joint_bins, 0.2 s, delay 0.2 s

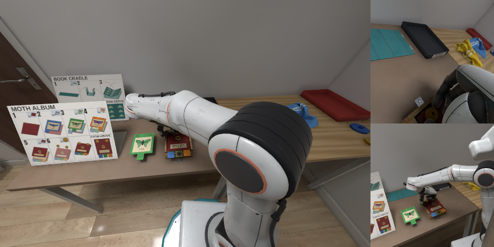R joints -48 9 106 -64 92 90, 484 267 58, 2 2 -100, 56 -83 0, 14, tips 24 42 154, 25 91 155, 9 62 100, -14 58 86, -31 57 78. Torso joints 304. Base. Camera 22 162 594, 71 4 -70, 6 -100 0

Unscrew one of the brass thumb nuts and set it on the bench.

140 153 92 128 186 153 21 128 128 128 128 125 129 128 127 133 128 127 132 129 127 132 128 128 128 128
